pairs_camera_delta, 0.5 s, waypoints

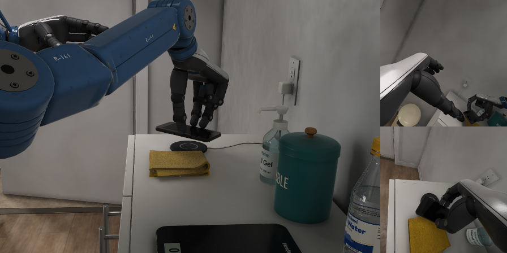R 1 -10 1054, -6 96 28, 57 -20 80, 50, tips 20 30 176, 34 99 178, 9 104 178, -14 61 80, -31 59 73. L -300 -240 1232, 85 39 -36, -52 51 -69, 136, tips 21 15 175, 30 -148 177, 6 -149 178, -18 -150 173, -40 -147 146. Camera 386, 3 -96 -29

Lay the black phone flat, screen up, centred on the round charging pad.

R: position x=+1 y=+13 z=+73 rotation rx=+1.3 ry=-14.2 rz=-4.3 grip=-15 thumb thumb_x=+4 thumb_y=+28 thumb_z=-7 index index_x=-1 index_y=-11 index_z=-3 middle middle_x=-1 middle_y=-15 middle_z=-5 ring ring_x=+0 ring_y=+0 ring_z=+0 little little_x=+1 little_y=+0 little_z=+1 | L: position x=+0 y=+0 z=+0 rotation rx=+0.0 ry=+0.1 rz=-0.1
